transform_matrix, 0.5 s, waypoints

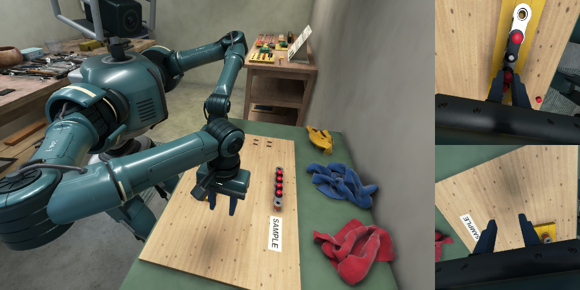R 423 -267 999, 0 1 -100, -99 10 0, 40. L 349 -22 940, 0 0 -100, -99 10 0, 15. Base. Camera 492 -609 1444, -19 78 -59, 97 24 1
right matrix: -0.101 -0.995 0.005 0.423 -0.995 0.101 0.006 -0.267 -0.007 -0.004 -1.000 0.999; gripper: 0.040
left matrix: -0.103 -0.995 -0.002 0.349 -0.995 0.103 0.002 -0.022 -0.002 0.002 -1.000 0.940; gripper: 0.015
base: 0.000 0.000 0.000

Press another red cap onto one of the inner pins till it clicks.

right matrix: -0.102 -0.995 0.005 0.423 -0.995 0.102 0.007 -0.267 -0.007 -0.004 -1.000 0.998
left matrix: -0.103 -0.995 -0.002 0.349 -0.995 0.103 0.002 -0.021 -0.002 0.002 -1.000 0.936; gripper: 0.000
